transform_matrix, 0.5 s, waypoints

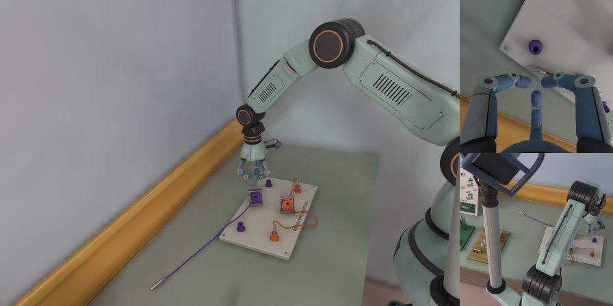R 555 97 866, 2 -1 -100, -57 82 -2, 19, tips 0 -18 133, 15 8 133, -15 9 132. Base. Camera -137 689 1460, 72 -51 -47, -62 -78 -10
matrix: -0.824 -0.567 0.015 0.555 -0.567 0.824 -0.015 0.097 -0.004 -0.021 -1.000 0.866; gripper: 0.019; thumb: 0.000 -0.018 0.133; index: 0.015 0.008 0.133; middle: -0.015 0.009 0.132
base: 0.000 0.000 0.000

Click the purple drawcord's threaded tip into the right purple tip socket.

matrix: -0.352 -0.936 0.013 0.552 -0.936 0.352 -0.007 0.103 0.002 -0.014 -1.000 0.867; index: 0.015 0.009 0.132; middle: -0.015 0.009 0.133
